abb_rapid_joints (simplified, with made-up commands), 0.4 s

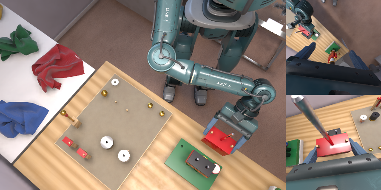R joints 69 7 -83 87 26 -105 -78, 546 -30 1006, 60 -36 -71, -51 -86 0, 90. L joints 138 24 -125 65 -47 99 -150, 513 206 1315, 0 0 -100, 0 100 0, 110. Torso joints 478. Base. Camera 685 -266 1767, -34 -4 -94, -10 99 0
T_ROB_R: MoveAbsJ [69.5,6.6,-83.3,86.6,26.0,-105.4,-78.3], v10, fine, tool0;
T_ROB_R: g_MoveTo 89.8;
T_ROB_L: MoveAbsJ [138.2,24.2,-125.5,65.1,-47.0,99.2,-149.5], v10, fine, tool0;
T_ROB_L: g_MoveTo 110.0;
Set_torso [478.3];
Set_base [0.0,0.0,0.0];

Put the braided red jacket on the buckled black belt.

T_ROB_R: MoveAbsJ [70.1,6.1,-83.0,84.7,26.0,-104.2,-79.3], v30, fine, tool0;
T_ROB_R: g_MoveTo 78.8;
T_ROB_L: MoveAbsJ [138.2,24.3,-125.5,65.1,-47.0,99.2,-149.5], v10, fine, tool0;
Set_base [0.0,0.1,0.0];
